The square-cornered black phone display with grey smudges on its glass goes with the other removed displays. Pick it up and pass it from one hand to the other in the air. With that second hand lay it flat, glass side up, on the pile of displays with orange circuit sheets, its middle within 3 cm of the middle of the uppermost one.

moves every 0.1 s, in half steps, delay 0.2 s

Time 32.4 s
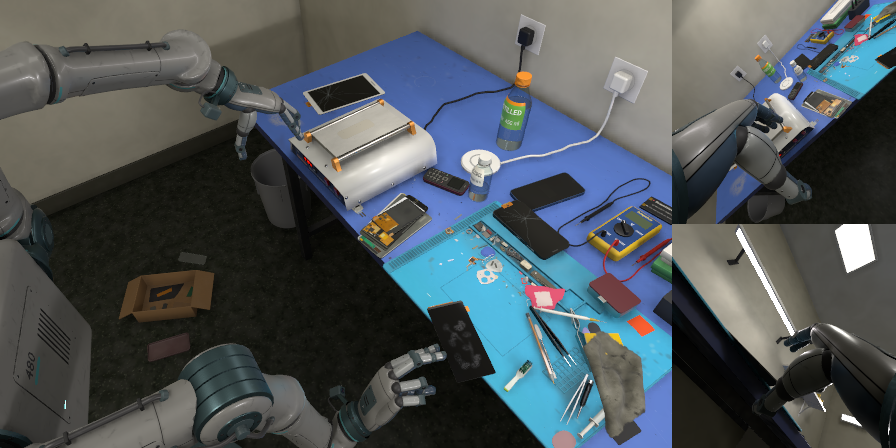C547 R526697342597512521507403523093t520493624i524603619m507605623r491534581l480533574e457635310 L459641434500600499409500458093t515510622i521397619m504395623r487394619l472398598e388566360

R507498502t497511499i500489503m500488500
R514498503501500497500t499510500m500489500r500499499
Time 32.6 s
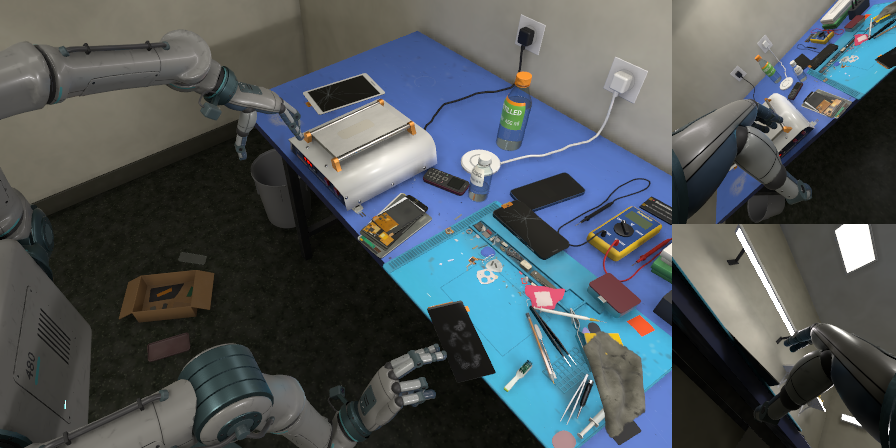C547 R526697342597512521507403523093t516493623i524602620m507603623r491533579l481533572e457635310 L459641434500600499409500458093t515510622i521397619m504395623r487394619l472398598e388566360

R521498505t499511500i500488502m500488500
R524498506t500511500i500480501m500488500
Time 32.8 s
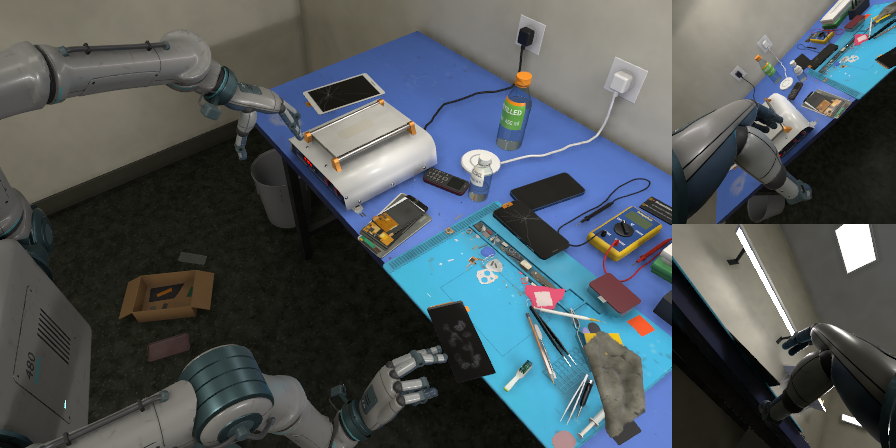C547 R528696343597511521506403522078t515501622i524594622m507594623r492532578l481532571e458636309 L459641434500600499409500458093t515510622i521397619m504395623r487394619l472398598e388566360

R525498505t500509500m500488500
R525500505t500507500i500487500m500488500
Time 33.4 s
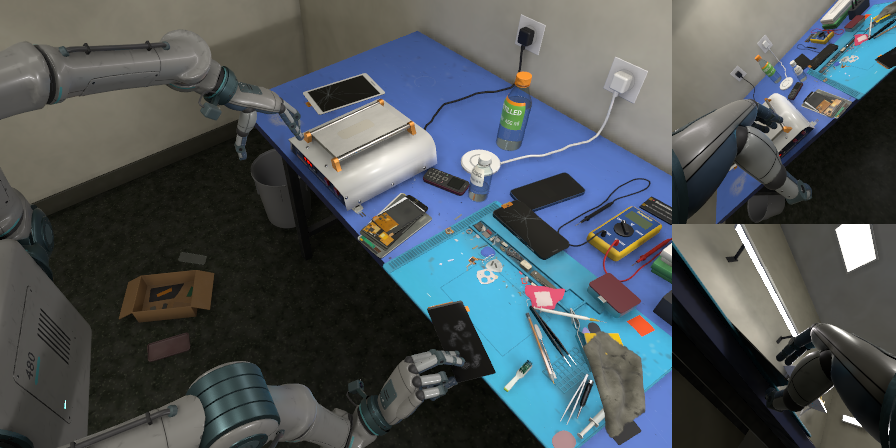C547 R536696345597511521506403522037t515516622i524566623m507570623r491532578l481532571e459639306 L459641434500600499409500458093t515510622i521397619m504395623r487394619l472398598e388566360

R504500500t500509500m500496500
Rt500509500i500499500
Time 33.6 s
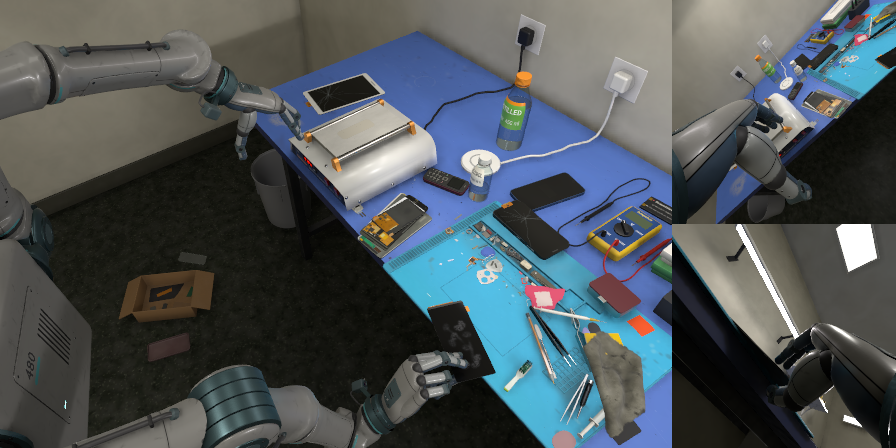C547 R537696345597511521506403522028t515521623i524564623m506564623r491532578l481532571e460639305 L459641434500600499409500458093t515510622i521397619m504395623r487394619l472398598e388566360

Rt500506498i499496499m500495498r500499499l501500499
Rt500503500i500499500m500499500l501500500
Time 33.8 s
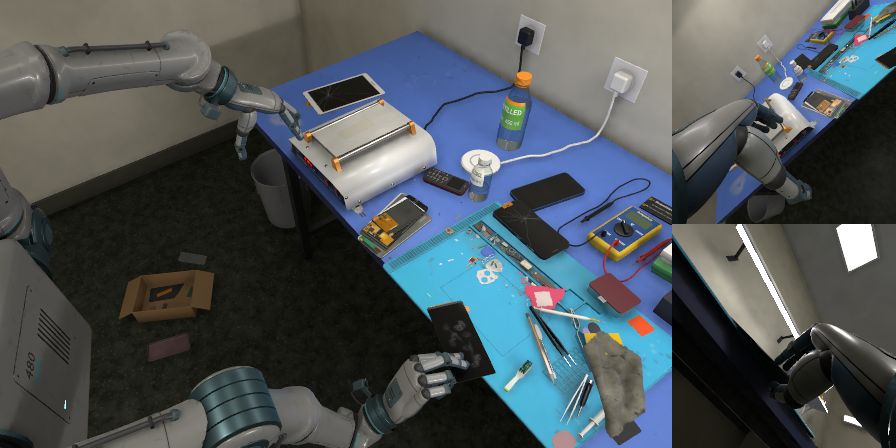C547 R537696345597511521506403522023t515525623i524563623m506563623r491532578l481532571e460639305 L459641434500600499409500458093t515510622i521397619m504395623r487394619l472398598e388566360

Rt500505498i500497499m500498499r500500499
Rt501512496i499495499m499495498r500499497l501500498 Li501500500r500504501
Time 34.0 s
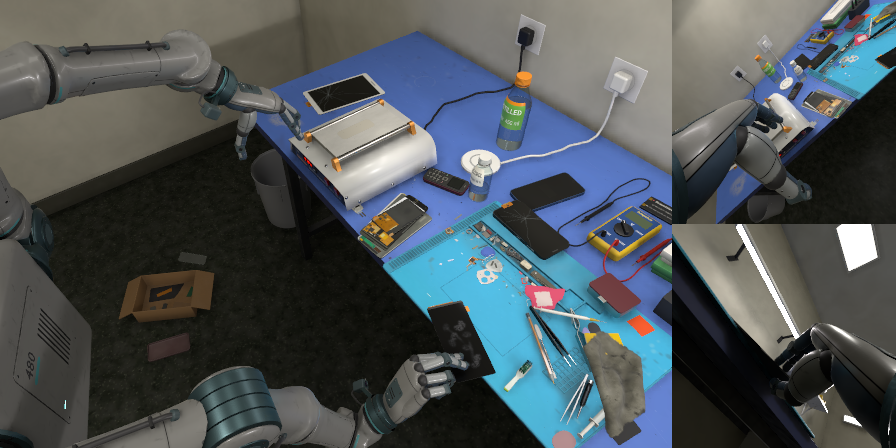C547 R537696345597511521506403522016t515530622i523561622m507561622r491531578l482532570e460639305 L459641434500600499409500458093t515510622i521397619m504395623r487394619l472398598e388566360

Rt502519493i498491498m499491496r500499496l502499496 Lm501500500r500527503l501512505
Rt502516494i499492498m499492497r500499496 Li502500500m502500500r501555491l504538505
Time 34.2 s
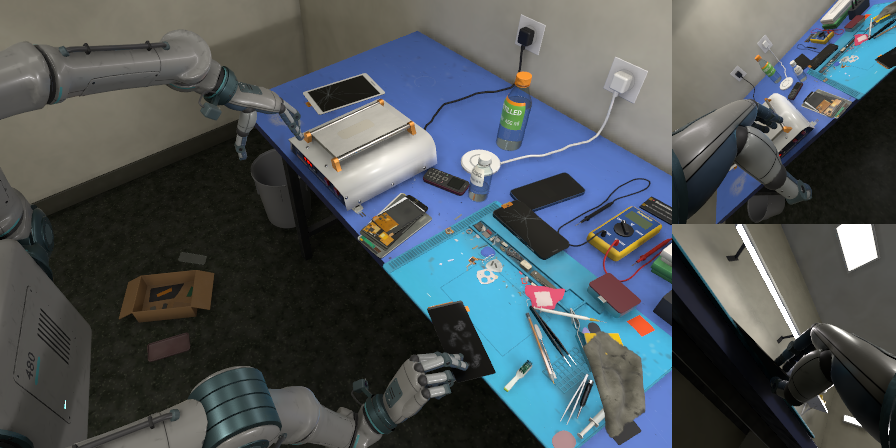C547 R537696345597511521506403522010t516534620i523559622m506559622r491531577l482532570e460639305 L459641434500600499409500458093t515510622i521397619m504395623r487395620l472398598e388566360

Rt501511496i499492498m500493498r500499496l502499496 Lr503561468l507559489
Rt501510496i499491497r500499496l501499496 Lr504544457l508552470
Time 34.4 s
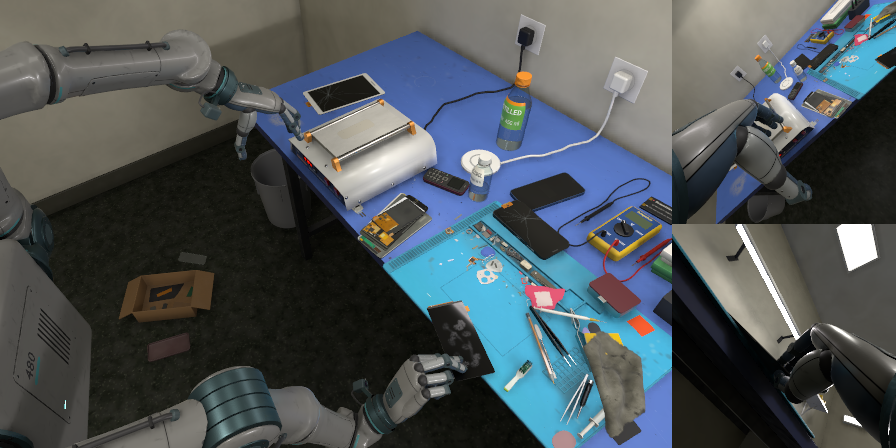C547 R537696345597511521506403522000t516542618i523556622m506554620r491530575l483531567e460639305 L459641434500600499409500458093t515510622i522397619m505395623r487424622l473414604e388566360

Rt501512496i499491497m500495499r500499496l501499496 Lr502519469l505529472
Rt501513495i499490497m500495498r500499496l501500496 Lr501505490l504510481
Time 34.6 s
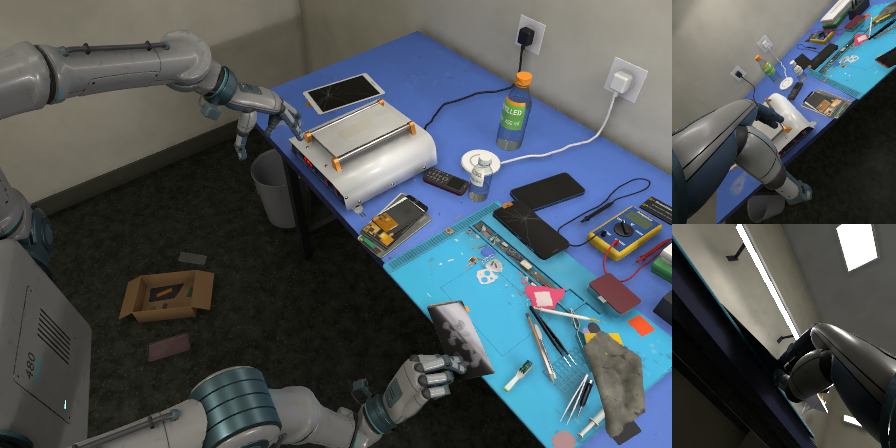C547 R537696345597511521506403522000t517542618i523556621m506553620r492530573l483530564e460639305 L459641434500600499409500458093t515510622i523397619m506395623r490463593l478457591e388566360

Rm500494498r500499496l501500497 Lr500501497
Rt498491503i500506501m500509502r500502506l500502506 Lr500501497l502502495
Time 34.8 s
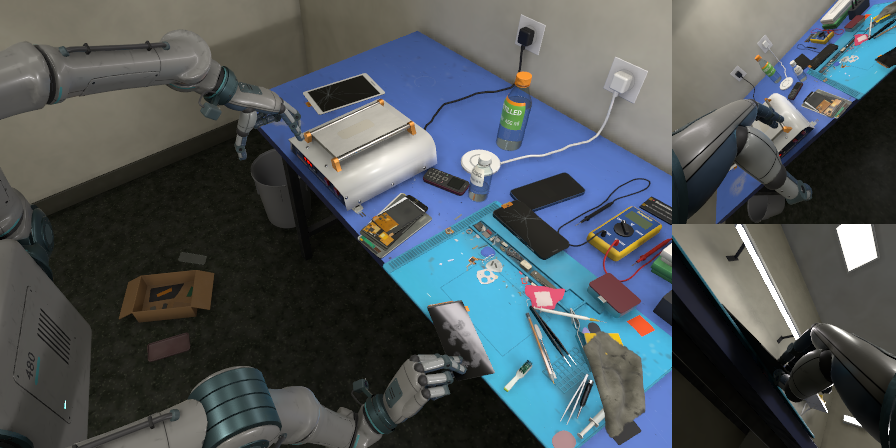C547 R537696345597511521506403522000t517542619i524556621m506553621r492529571l483530562e460639305 L459641434500600499409500458093t515510622i523397619m506395623r491468581l480466576e388566360

Rt498489504i500508502m500512503l499501508
Rt497488504i500509502m500513503
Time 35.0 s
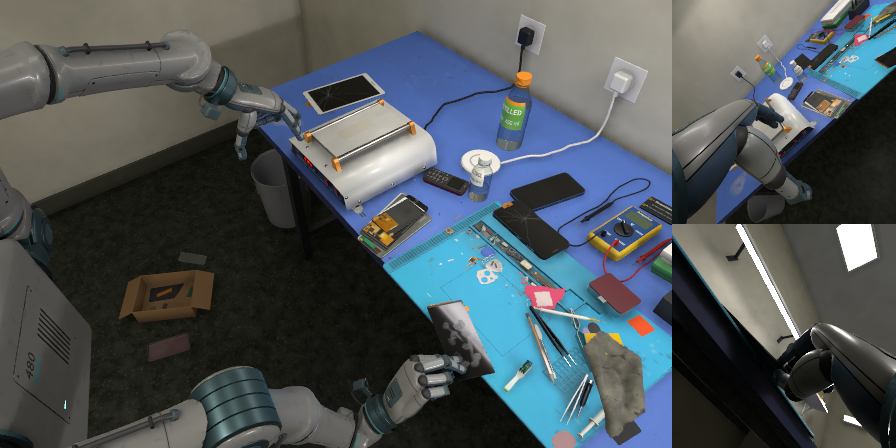C547 R537696345597511521506403522000t517541620i524556621m507554621r492529571l483530562e460639305 L459641434500600499409500458093t515510622i523397619m506395623r491468580l481467572e388566360

Rt499495501i500504501m500504501r499501503
Rt500500499i499500500m500499500l500501502
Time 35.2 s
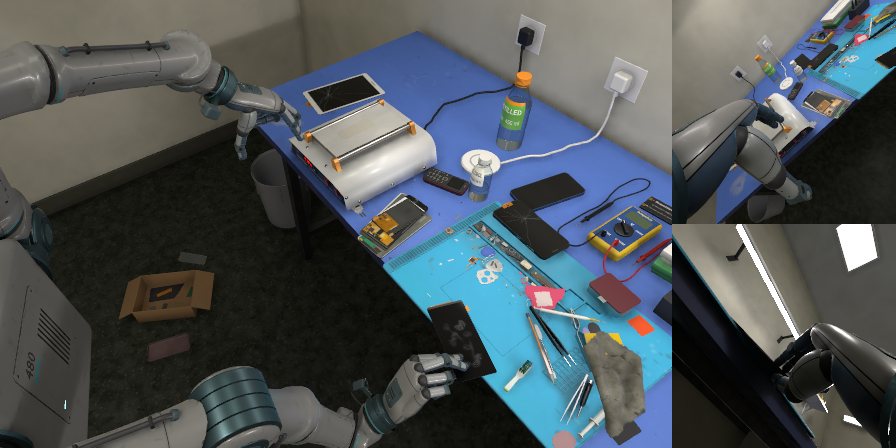C547 R537696345597511521506403522012t515534622i524561623m506562623r492531576l483531567e460639305 L459641434500600499409500458093t515510622i523397619m506395623r491469579l482468571e388566360

Rt500502499i500498500r500500501l500501502 L506502498501500502500
Rl500501502 L516508492500500506500e510502505
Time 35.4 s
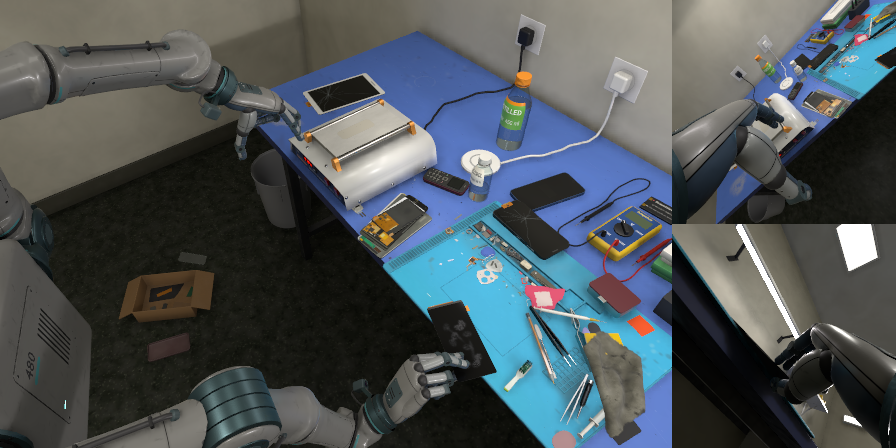C547 R537696345597511521506403522017t515531622i524564623m506564623r491531578l482531568e460639305 L459641434500600499409500458093t515510622i523397619m506395623r491469579l482468571e388566360

Rt500501500l500501502 L531518486500502511500e518504513
L545526479499502513500e527508516
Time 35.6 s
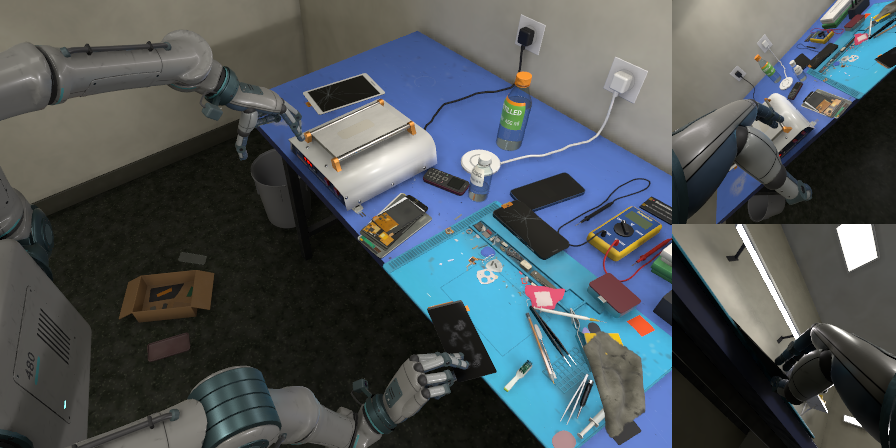C547 R537696345597511521506403522015t515532622i524562623m506563623r491531578l482532569e460639305 L461641433498600499409498458093t515510622i523397619m506395623r491469579l482468571e389566360

L558532472500500517500e537512518
L574538464501500519500e544516522
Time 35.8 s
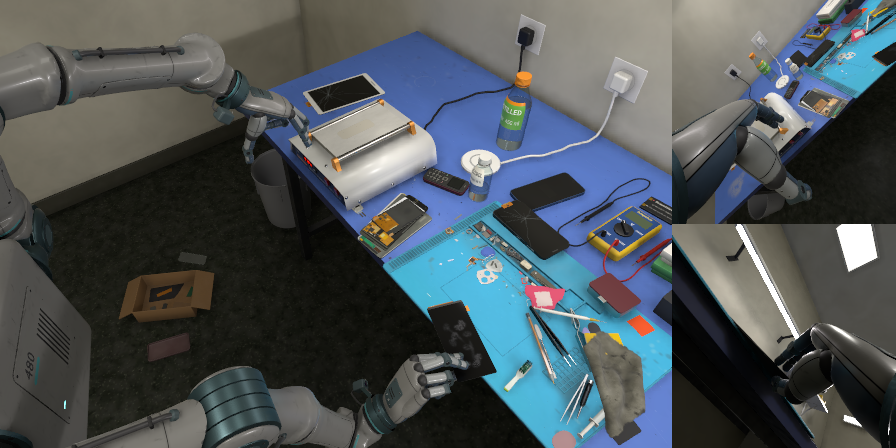C547 R537696345597511521506403522014t515533622i524562623m506562623r491531578l482532570e460639305 L465644431493600499409494459093t515510622i523397619m506395623r491469579l482468571e392567362

L584542456504500516500e550522524
L593546451504498511500e550526524
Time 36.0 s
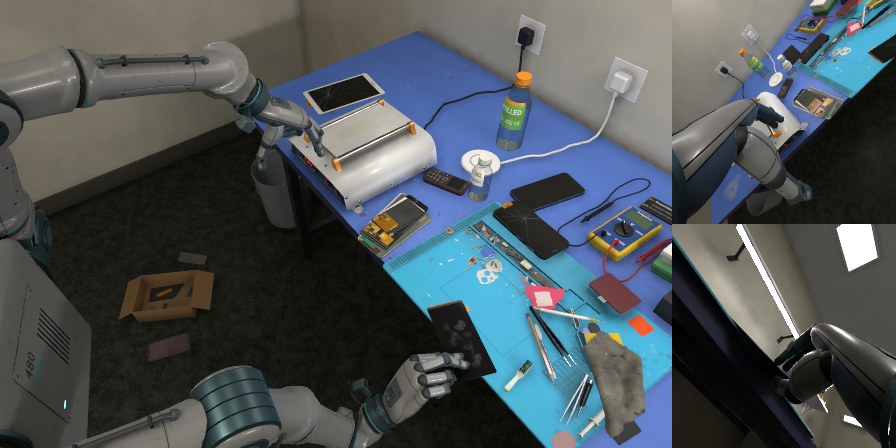C547 R537696345597511521506403522014t515533622i524562623m506562623r491531578l482532570e460639305 L473648427486599499410487458093t515510622i523397619m506395623r491469579l482468571e397569364

L604546440504496505500e553532527
L608542434504496499500e552534525
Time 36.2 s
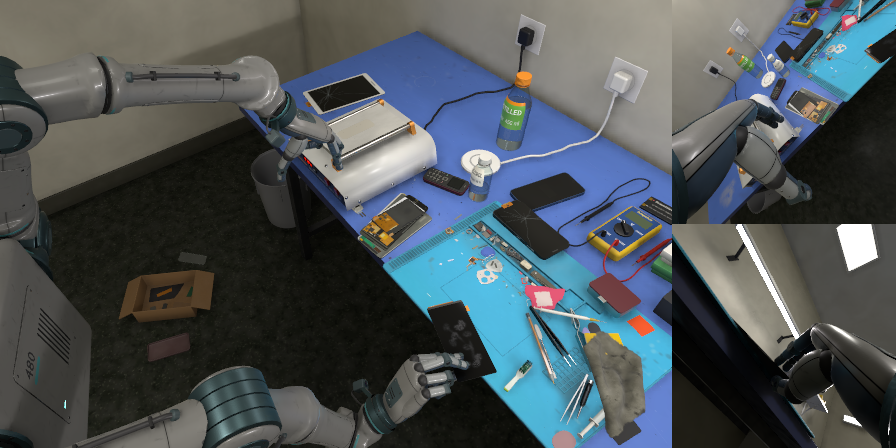C547 R537696345597511521506403522014t515533622i524562623m506562623r491531578l482532570e460639305 L482653422481598500411483458093t515510622i523397619m506395623r491469579l482468571e402572367

L609536432504496492500e550536524
L605530431501494487500e545538524
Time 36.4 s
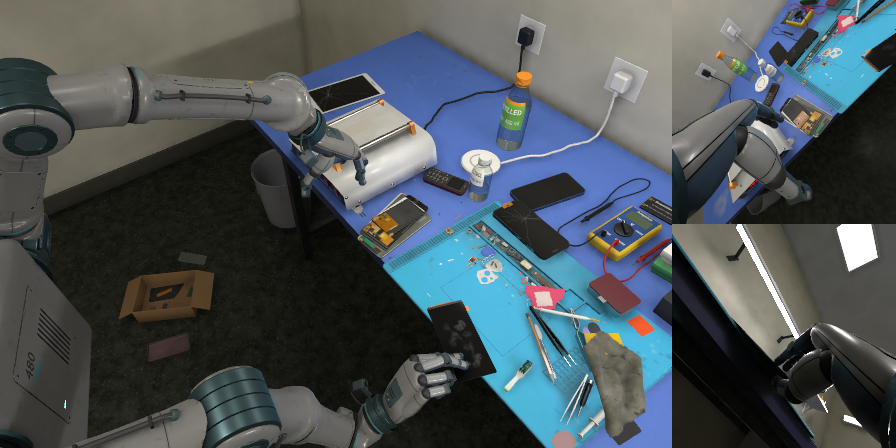C547 R537696345597511521506403522014t515533622i524562623m506562623r491531578l482532570e460639305 L494657416480598501412483456093t515510622i523397619m506395623r491469579l482468571e408576370

L599524433497492482500e541538523
L588514439497490480500e535534519
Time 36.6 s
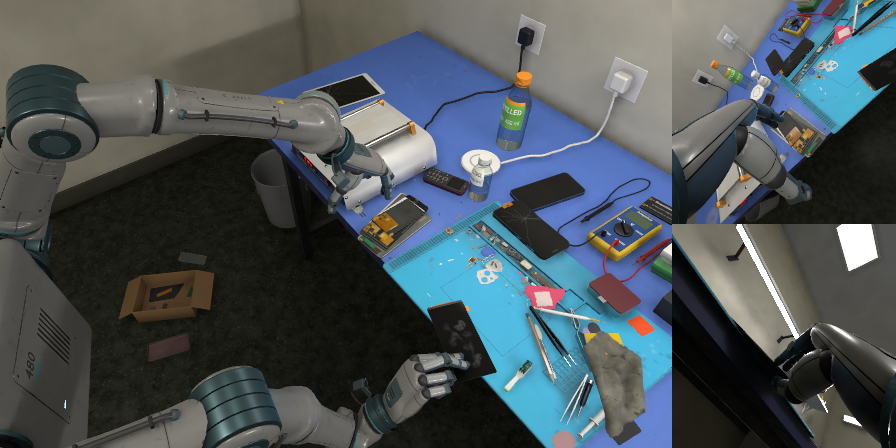C547 R537696345597511521506403522014t515533622i524562623m506562623r491531578l482532570e460639305 L505661408484599502412487454093t515510622i523397619m506395623r491469579l482468571e413580372

L575508449495490481500e529530515
L559502459493492481500e522526513
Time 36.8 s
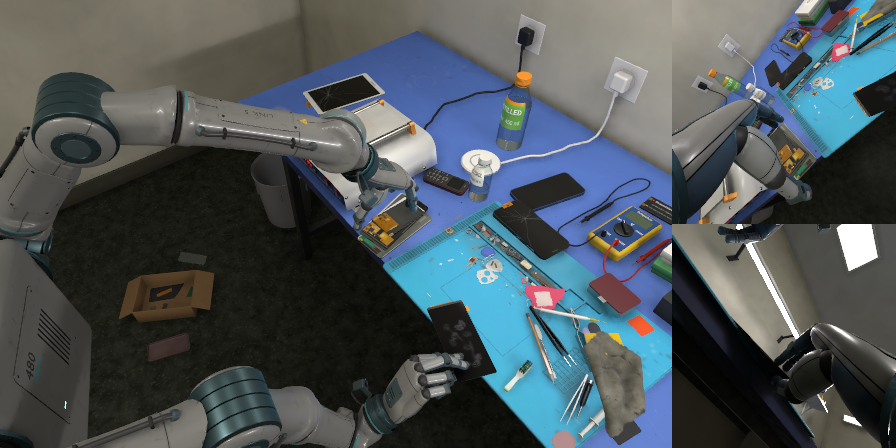C547 R537696345597511521506403522014t515533622i524562623m506562623r491531578l482532570e460639305 L513662403489599500413491452093t515510622i523397619m506395623r491469579l482468571e415582374

L544500469494494483500e514520510
L527500481496496489500e508512505
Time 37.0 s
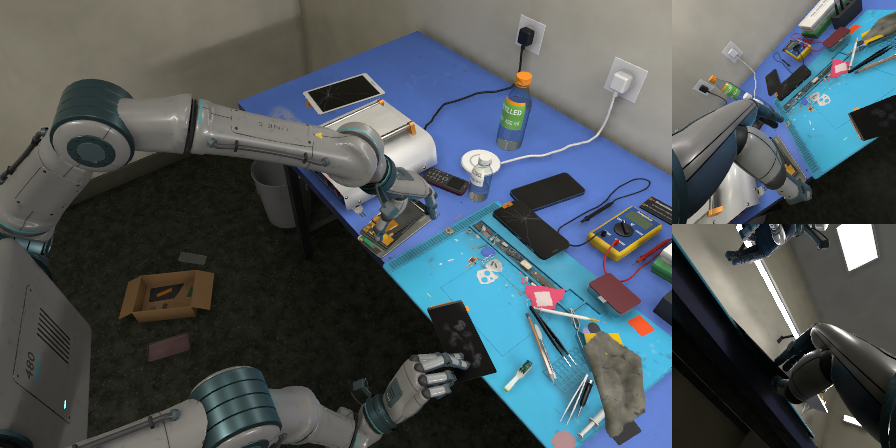C547 R537696345597511521506403522014t515533622i524562623m506562623r491531578l482532570e460639305 L521663398496600498414496448093t515510622i523397619m506395623r491469579l482468571e419586376

L512500491
hold
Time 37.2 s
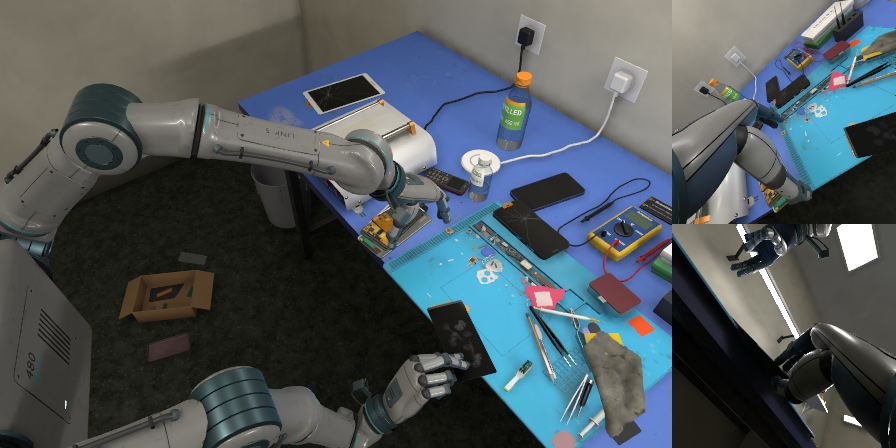C547 R537696345597511521506403522014t515533622i524562623m506562623r491531578l482532570e460639305 L526663395502600496416500446093t515510622i523397619m506395623r491469579l482468571e421589377

L500500500
hold
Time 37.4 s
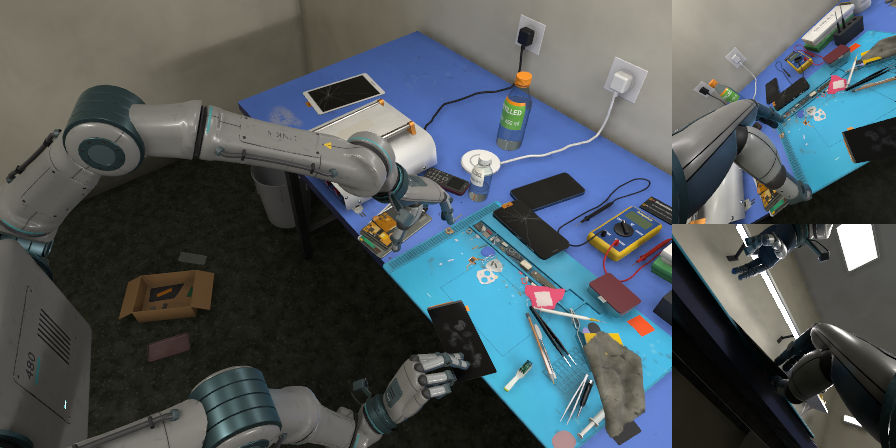C547 R537696345597511521506403522014t515533622i524562623m506562623r491531578l482532570e460639305 L527663395502600496416500446093t515510622i523397619m506395623r491469579l482468571e421589377

Rt500501500i500498500m500498500
Rt500505500i500494499m500494500
Rm500494500
Rt500505500i500495499m500494500
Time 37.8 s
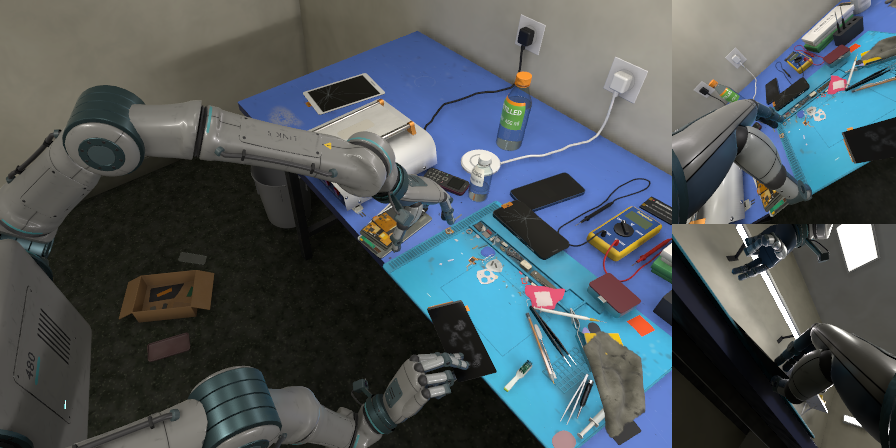C547 R537696345597511521506403522013t515533622i524561623m506561623r491531578l482532570e460639305 L527663395503600496416500446093t515510622i523397619m506395623r491469579l482468571e421589377

Rt500505500i500495499m500494500
Rt500505500i500496499
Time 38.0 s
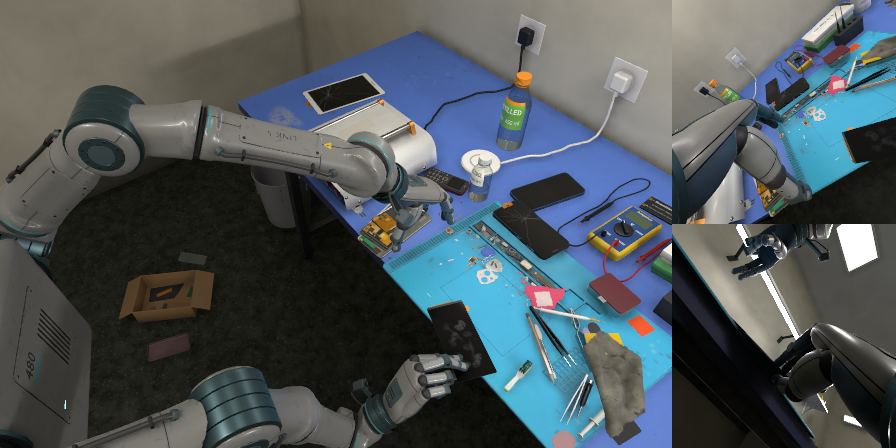C547 R537696345597511521506403522005t515537622i524557622m506557623r491531578l482532570e460639305 L527663395503600496416500446093t515510622i523397619m506395623r491469579l482468571e421589377

Rt501504498i499498499m500497498
Rt502512494i498494498m499495496r500499496l501499498
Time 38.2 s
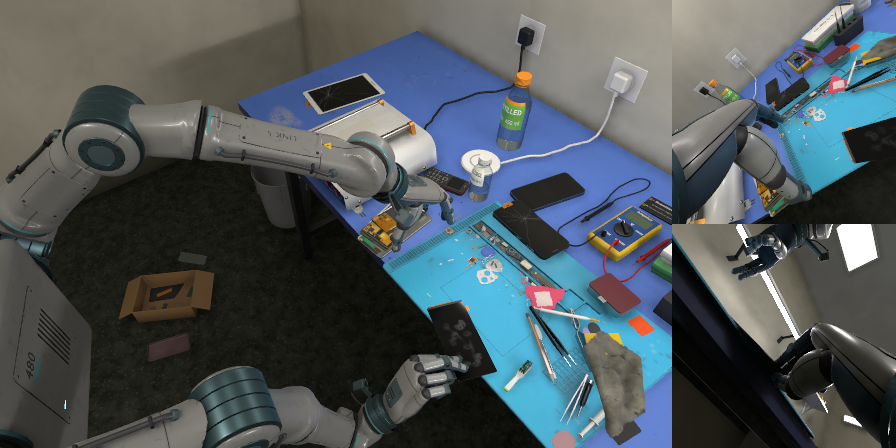C547 R537696345597511521506403522001t515538622i524555621m506554623r491531578l482532570e460639305 L527663395503600496416500446093t515510622i523397619m506395623r491469579l482468571e421589377

Rt503520490i497490496m499491494l501499496
Rt503520490i497489496m499491495r500499496l502499496
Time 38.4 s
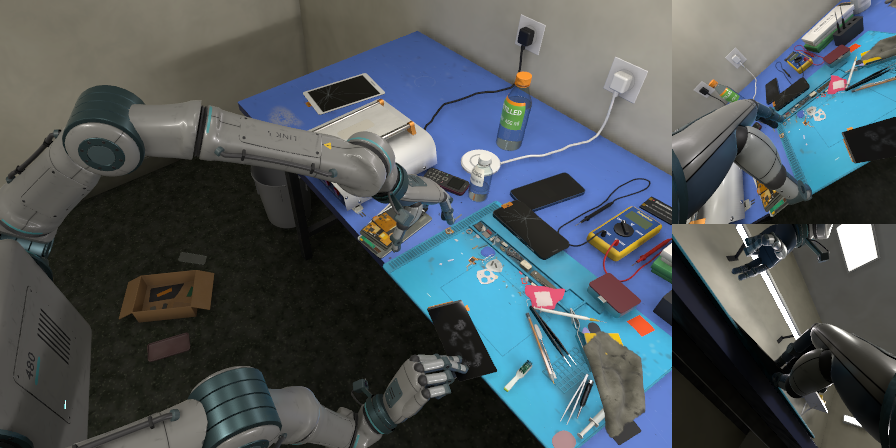C547 R537696345597511521506403522000t515539622i524555621m507552623r491531578l482532570e460639305 L527663395503600496416500446093t515510622i523397619m506395623r491469579l482468571e421589377

Rt502519491r500499496l502500496
Rr500499496l502500496
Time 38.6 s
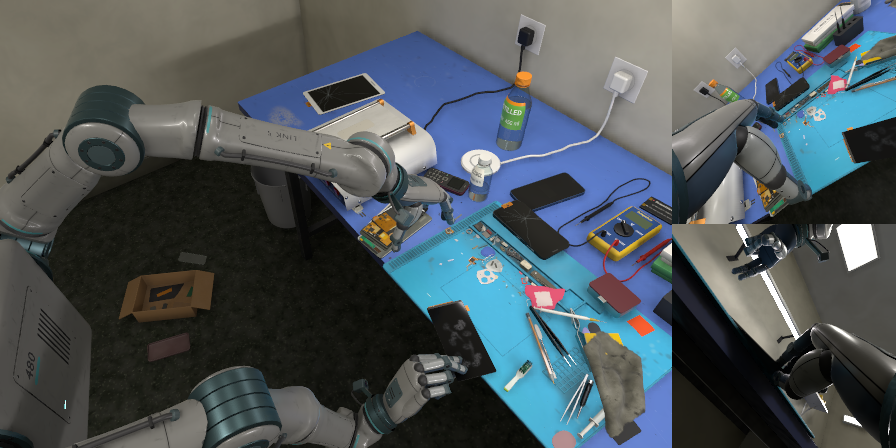C547 R537696345597511521506403522000t515541621i524554621m506552622r492531576l482532568e460639305 L527663395503600496416500446093t515510622i523397619m506395623r491469579l482468571e421589377

Rr500499496l501499496
Rr500499496l501499496
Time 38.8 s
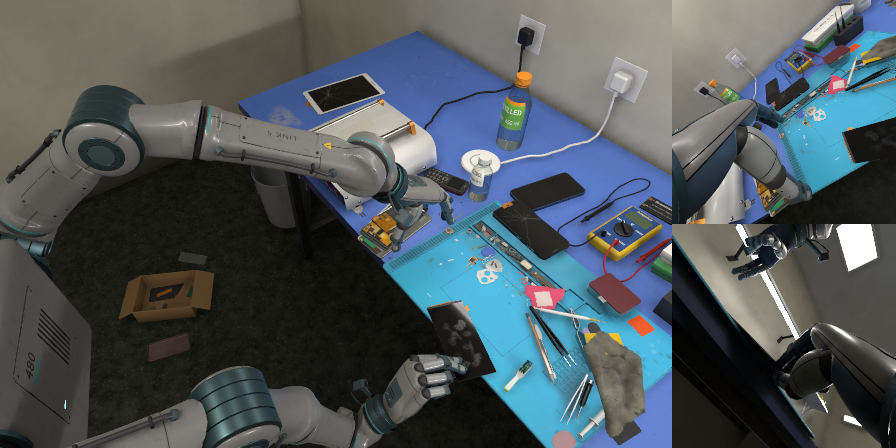C547 R537696345597511522506403522000t515541621i523554621m506551622r492530574l483531565e460639305 L527663395503600496416500446093t515510622i523397619m506395623r491469579l482468571e421589377

R500494500m499492496r500499496l500499496
R500484500r500499496
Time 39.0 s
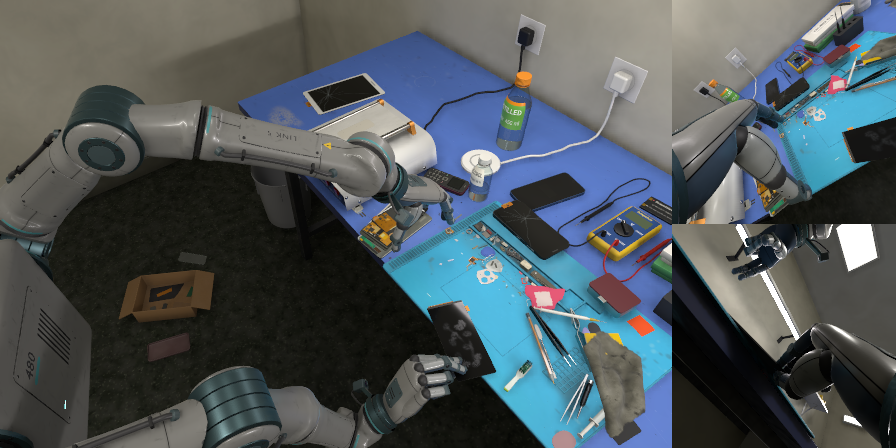C547 R537696345597511522506403522000t515541621i523554621m506551622r492529572l484531562e460639305 L527663395503600496416500446093t515510622i523397619m506395623r491469579l482468571e421589377

R501468502500498500500r500499496l500500498
R500452504r500500496
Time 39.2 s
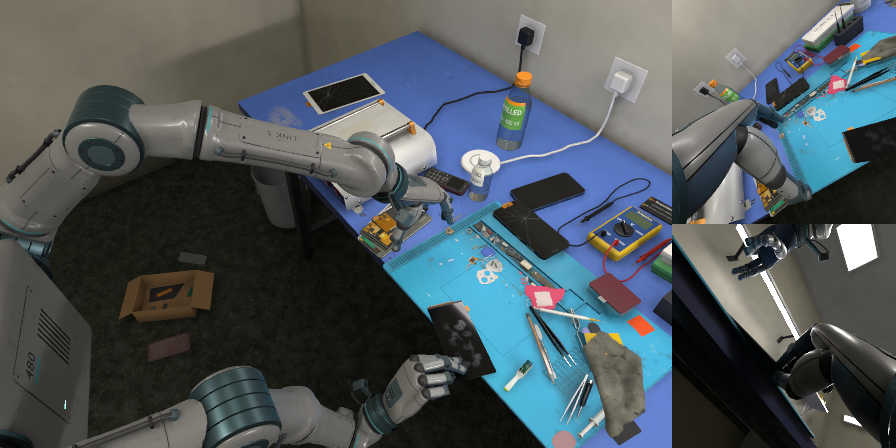C547 R537696345597511522506403522000t515541621i523554621m506551622r492529570l484530560e460639305 L527663395503600496416500446093t515510622i523397619m506395623r491469579l482468571e421589377

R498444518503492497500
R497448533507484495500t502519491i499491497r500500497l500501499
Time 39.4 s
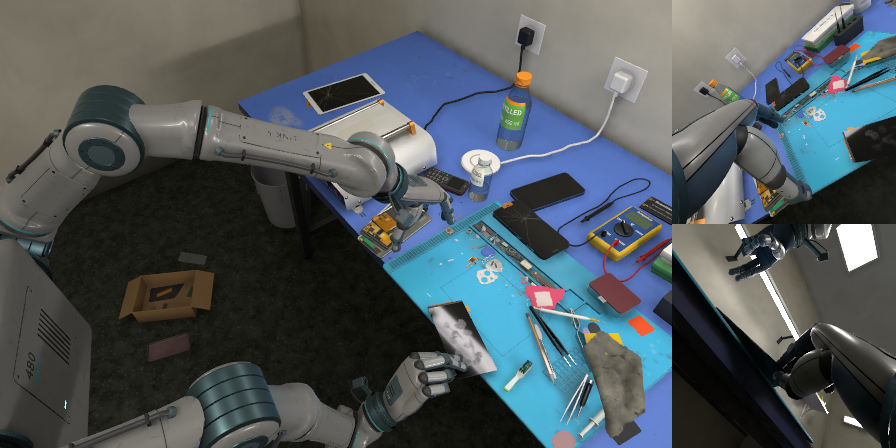C547 R537691345597511522506403522000t515541621i522553621m506552622r492528567l483530558e460633305 L527663395503600496416500446093t515510622i523397619m506395623r491469579l482468571e421589377

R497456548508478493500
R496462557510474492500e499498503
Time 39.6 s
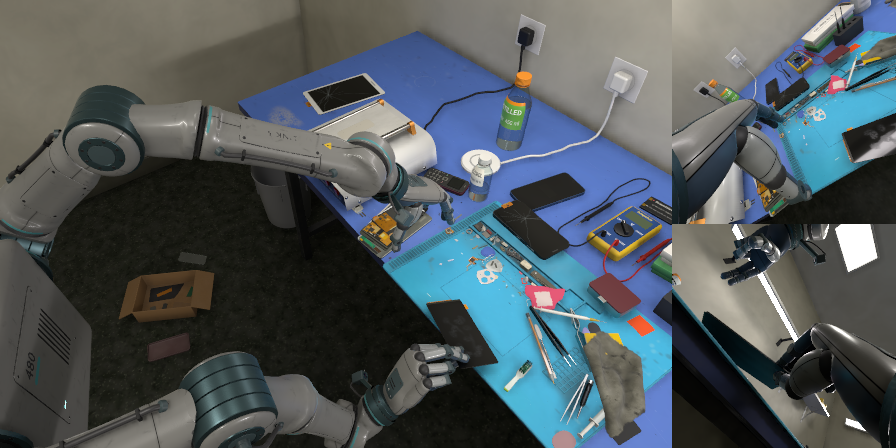C547 R536685348596509526504402521000t515541621i522553621m506552622r492528566l483530557e459629306 L527663395503600496416500446093t515510622i523397619m506395623r491469579l482468571e421589377

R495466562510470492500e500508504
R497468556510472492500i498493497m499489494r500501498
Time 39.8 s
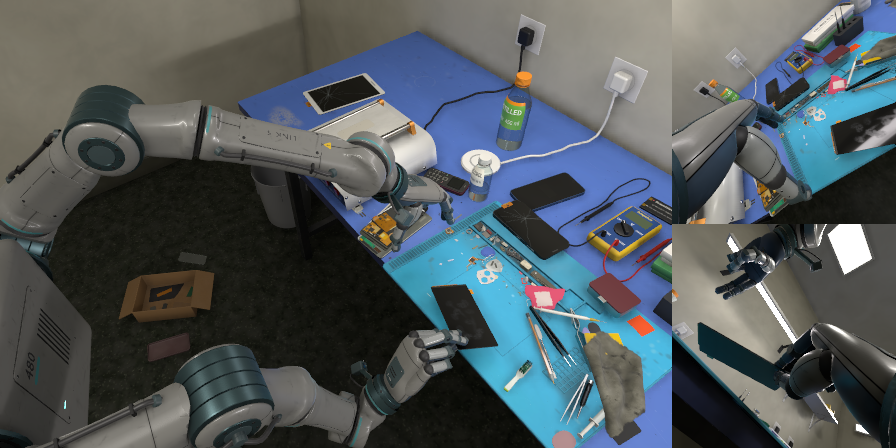C547 R536680354594506535500402518000t514541621i523552620m506553623r492528565l483531556e459628307 L527663395503600496416500446093t515510622i523397619m506395623r491469579l482468571e421589377

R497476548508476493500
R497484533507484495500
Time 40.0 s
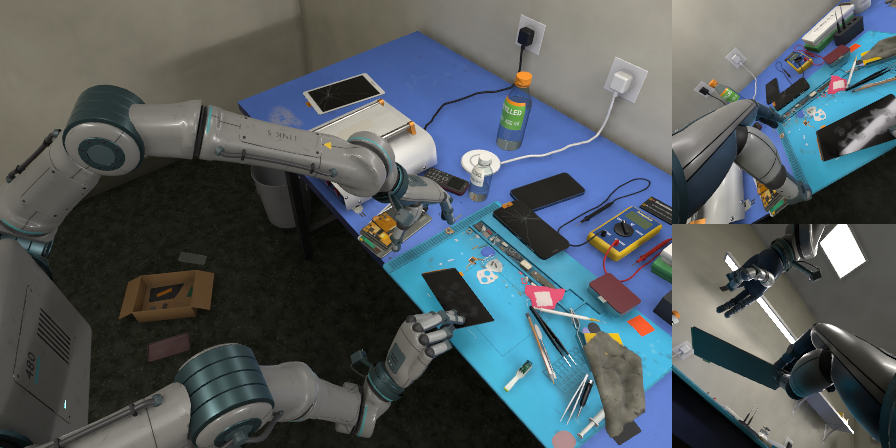C547 R535676361589502545495401514000t514541621i523552620m506553623r492528565l483531556e459629308 L527663395503600496416500446093t515510622i523397619m506395623r491469579l482468571e421588377

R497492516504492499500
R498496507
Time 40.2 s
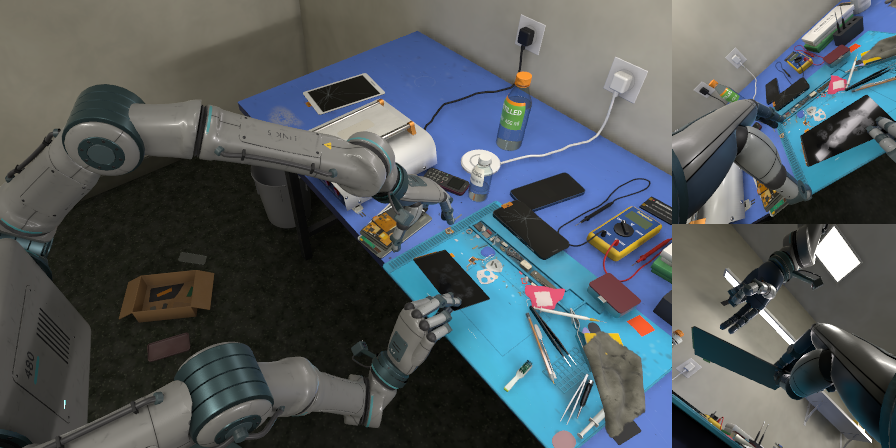C547 R535674366586498552492401511000t514541621i523552620m507553623r492529564l483531556e458631308 L527663395503600496416500446093t515510622i523397619m506395623r491469579l482468571e421588377

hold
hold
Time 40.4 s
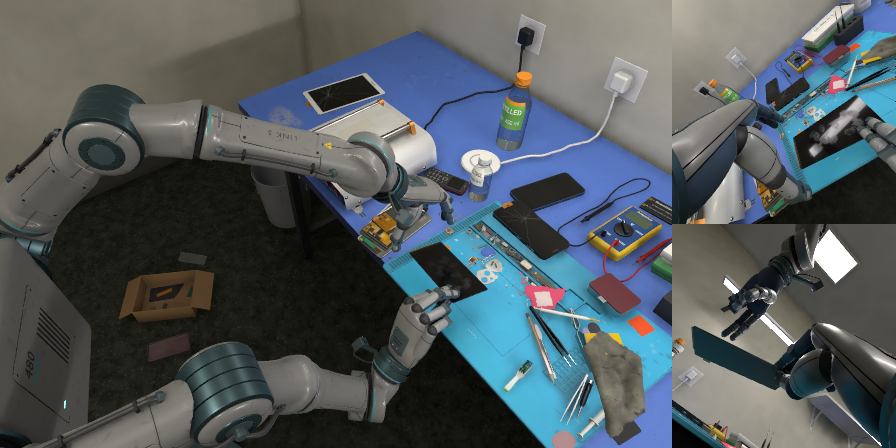C547 R534673367584498554491401509000t514541621i523552620m507553623r492529564l483531556e458631308 L527663395503600496416500446093t515510622i523397619m506395623r491469579l482468571e421588377

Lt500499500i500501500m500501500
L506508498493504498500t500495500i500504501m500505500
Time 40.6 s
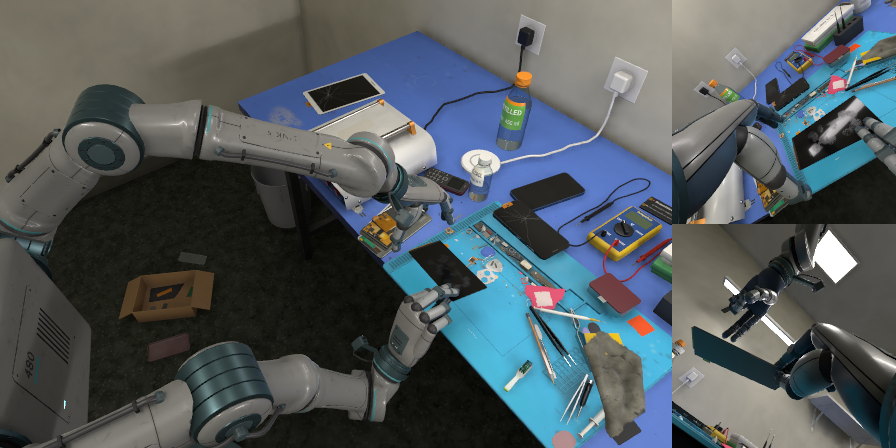C547 R534673367584498554491401509000t514541621i523552620m507553623r492529564l483531556e458631308 L527663395503600496416500446093t515510622i523397619m506395623r491469579l482468571e421588377

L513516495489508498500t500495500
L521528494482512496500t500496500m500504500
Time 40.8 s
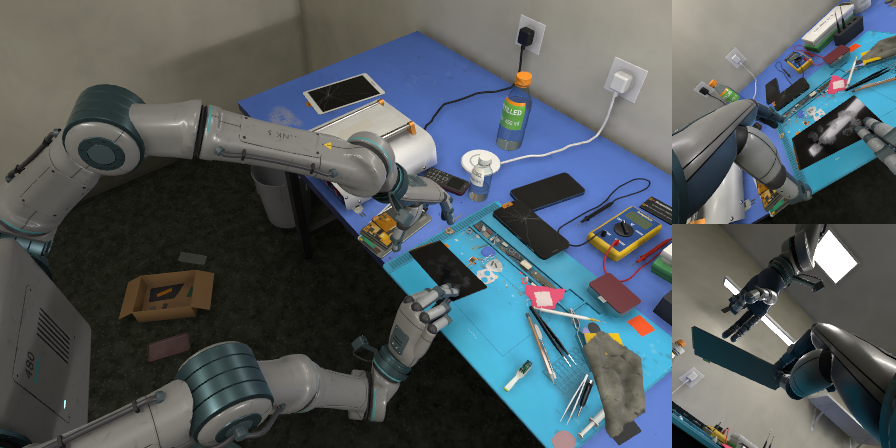C547 R534673367584498554491401509000t514541621i523552620m507553623r492529564l483531556e458631308 L527663395503600494415500447093t515508622i523398619m506397623r491469579l482468571e421589378

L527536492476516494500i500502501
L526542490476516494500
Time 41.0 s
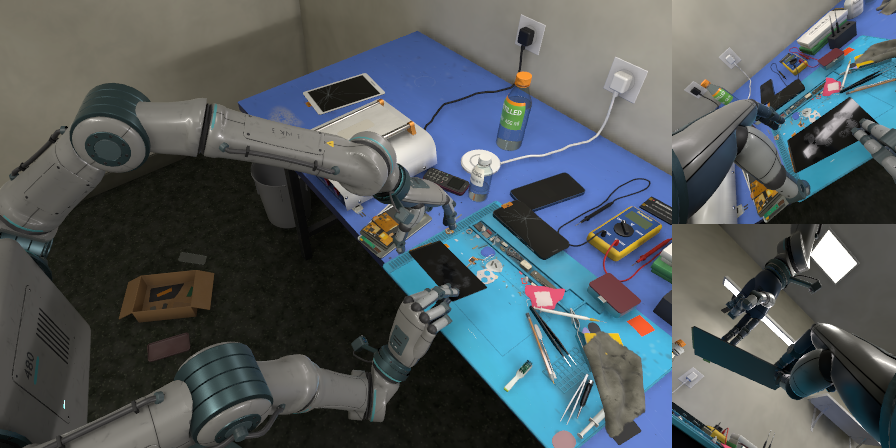C547 R534673367584498554491401509000t514541621i523552620m507553623r492529564l483531556e458631308 L529666394504599488413497451090t515505622i523400620m506400623r491469579l482468571e423591383

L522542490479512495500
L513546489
